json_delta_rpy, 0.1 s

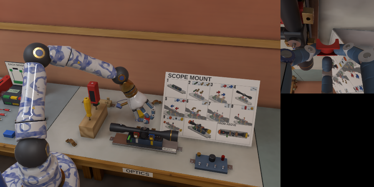R 440 -332 116, 6 -46 -88, 90 -36 24, 20, tips 0 -20 147, 17 12 146, -11 6 145. Base. Camera -489 -524 915, 80 20 -57, 22 -98 -3

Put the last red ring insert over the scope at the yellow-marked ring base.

{"arm": {"position": {"x": -14.1, "y": -8.5, "z": 2.3}, "rotation": {"roll": 0.1, "pitch": 0.1, "yaw": -1.1}, "grip": 0.03}}
